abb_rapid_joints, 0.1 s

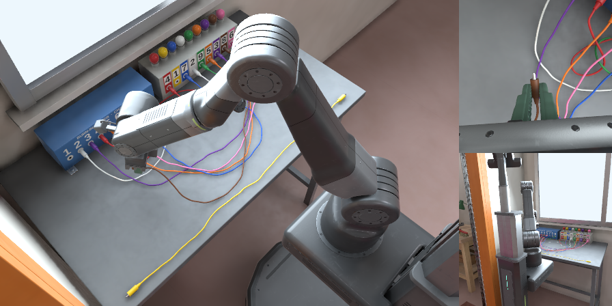R joints -37 42 85 1 43 -6, 533 275 897, 12 11 -99, 67 -74 0, 10. Torso joints 443. Base. Camera -32 518 1847, 38 -38 -84, -71 -71 0
MoveAbsJ [-36.6,41.8,85.4,1.5,43.0,-6.5], vmax, fine, tool0;
g_MoveTo 10.4;
Set_torso [443.4];
Set_base [0.0,0.0,0.0];

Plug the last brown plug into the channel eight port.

MoveAbsJ [-31.3,43.6,82.1,0.6,44.6,-2.1], vmax, fine, tool0;
g_MoveTo 0.0;
Set_base [0.2,-0.1,0.0];
